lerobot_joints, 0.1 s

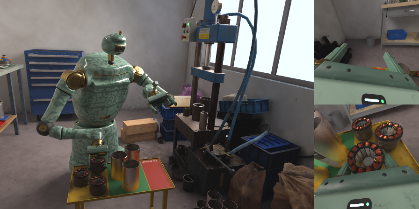R joints 24 37 -51 118 -10 -103 -56, 507 -274 492, 75 -45 -49, -51 -86 1, 76. L joints 82 25 -61 120 21 -84 -115, 696 27 816, 93 -31 -18, -35 -88 -31, 108. Torso joints 38. Base. Camera 1407 -779 1141, -67 69 -28, 71 70 5
{"right_j1.pos": 23.7, "right_j2.pos": 37.3, "right_j3.pos": -50.9, "right_j4.pos": 118.0, "right_j5.pos": -9.8, "right_j6.pos": -102.7, "right_j7.pos": -55.8, "right_grip.pos": 69, "left_j1.pos": 81.7, "left_j2.pos": 25.1, "left_j3.pos": -61.3, "left_j4.pos": 119.9, "left_j5.pos": 21.1, "left_j6.pos": -83.5, "left_j7.pos": -115.3, "left_grip.pos": 98, "t1.pos": 37.9, "forward.pos": 0.0, "left.pos": 0.0, "turn_left.pos": 0.0}

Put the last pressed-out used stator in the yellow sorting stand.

{"right_j1.pos": 24.0, "right_j2.pos": 36.5, "right_j3.pos": -52.1, "right_j4.pos": 114.5, "right_j5.pos": -11.7, "right_j6.pos": -100.6, "right_j7.pos": -54.4, "right_grip.pos": 60, "left_j1.pos": 87.6, "left_j2.pos": 23.8, "left_j3.pos": -58.0, "left_j4.pos": 118.6, "left_j5.pos": 27.8, "left_j6.pos": -93.8, "left_j7.pos": -118.3, "left_grip.pos": 98, "t1.pos": 38.3, "forward.pos": -0.2, "left.pos": -0.1, "turn_left.pos": 0.0}
